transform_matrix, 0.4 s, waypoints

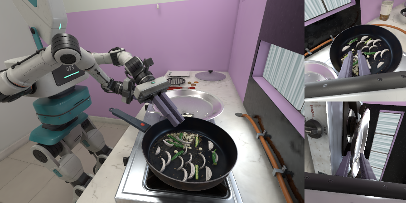R 562 53 144, 97 0 -26, 26 0 97, 28. L 715 -189 196, 70 -43 -57, -53 -85 -1, 16. Camera 772 -614 487, -28 85 -45, 96 28 -6
right matrix: 0.005 0.262 0.965 0.562 1.000 -0.003 -0.005 0.053 0.001 0.965 -0.262 0.144; gripper: 0.028
left matrix: 0.483 -0.526 0.700 0.715 -0.305 -0.850 -0.429 -0.189 0.820 -0.007 -0.572 0.196; gripper: 0.016

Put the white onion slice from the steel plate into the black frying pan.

right matrix: 0.003 0.267 0.964 0.548 1.000 -0.001 -0.002 0.053 0.000 0.964 -0.267 0.146
left matrix: 0.485 -0.525 0.699 0.676 -0.303 -0.851 -0.429 -0.128 0.821 -0.004 -0.572 0.246; gripper: 0.048
